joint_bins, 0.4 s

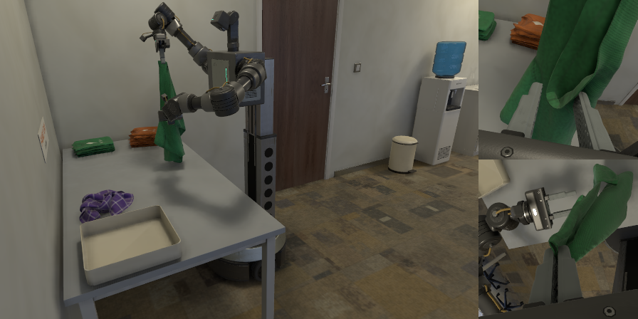R joints 141 24 -101 110 -51 39 27, 433 -32 1346, 9 43 -90, -15 -89 -43, 3. L joints 75 44 -90 111 -27 24 63, 456 47 1074, -16 -91 -38, -99 17 0, 36. Torso joints 810. Base. Camera 893 1627 1454, -44 -82 -36, -88 48 -2

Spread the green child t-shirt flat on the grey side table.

128 128 128 128 128 128 128 0 128 127 128 127 128 128 129 17 128 128 128 128
